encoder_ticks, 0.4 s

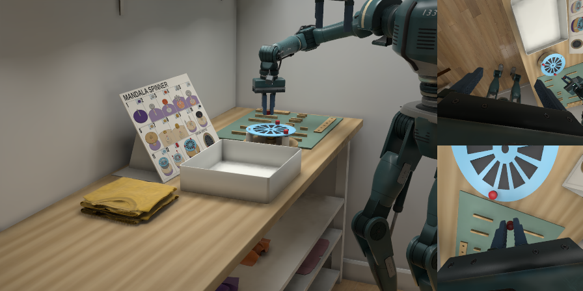R joints 39 68 -48 103 -108 87 -40, 412 -387 127, 0 -1 -100, 93 -36 0, 15. L joints 128 10 -110 62 -51 97 -132, 507 51 477, 0 0 -100, 0 -100 0, 110. Torso joints 447. Base. Camera 1766 1500 668, -50 -82 -28, -86 52 0
2489,2825,1496,3218,815,3037,1589,15,3503,2157,793,2757,1462,3152,550,110,447,0,0,2048

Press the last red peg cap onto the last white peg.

2634,2620,1455,3022,747,3123,1454,0,3503,2157,793,2757,1463,3152,550,110,447,0,0,2048
